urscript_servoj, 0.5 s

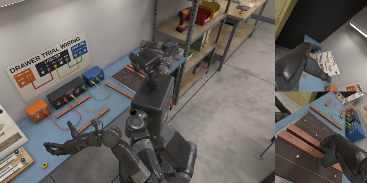R joints 106 92 -123 73 133 -79 -101, 295 -562 866, -6 2 -100, 32 95 0, 33, tips 15 23 125, 21 71 126, 4 71 125, -13 71 122, -28 73 109. L joints 101 132 -43 143 -100 62 -48, 256 454 1309, 96 -23 -14, -22 -97 9, 96, tips 15 12 123, 21 -106 124, 4 -106 125, -13 -107 122, -28 -104 102. Torso joints 287. Base. Camera -199 741 1994, 26 -65 -71, -93 -37 0
servoj([1.8491, 1.6128, -2.1496, 1.2694, 2.3242, -1.3794, -1.7549]) # right
rq_move(167) # right
set_thumb([0.015, 0.023, 0.125]) # right
set_index([0.021, 0.071, 0.126]) # right
set_middle([0.004, 0.071, 0.125]) # right
set_ring([-0.013, 0.071, 0.122]) # right
set_little([-0.028, 0.073, 0.109]) # right
servoj([1.7564, 2.2993, -0.7563, 2.4872, -1.7508, 1.0788, -0.8355]) # left
rq_move(0) # left
set_thumb([0.015, 0.012, 0.123]) # left
set_index([0.021, -0.106, 0.124]) # left
set_middle([0.004, -0.106, 0.125]) # left
set_ring([-0.013, -0.107, 0.122]) # left
set_little([-0.028, -0.104, 0.102]) # left
set_torso([0.287])
set_base([0.000, 0.000, 0.0000])

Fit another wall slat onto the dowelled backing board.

servoj([1.8445, 1.7360, -2.0368, 1.6510, 2.1748, -1.1593, -1.3045]) # right
rq_move(151) # right
set_thumb([0.015, 0.020, 0.125]) # right
set_index([0.021, 0.074, 0.126]) # right
set_middle([0.004, 0.073, 0.126]) # right
set_ring([-0.013, 0.074, 0.122]) # right
set_little([-0.027, 0.076, 0.109]) # right
servoj([1.7558, 2.2985, -0.7566, 2.4871, -1.7518, 1.0788, -0.8349]) # left
set_base([0.000, 0.000, 0.0003])
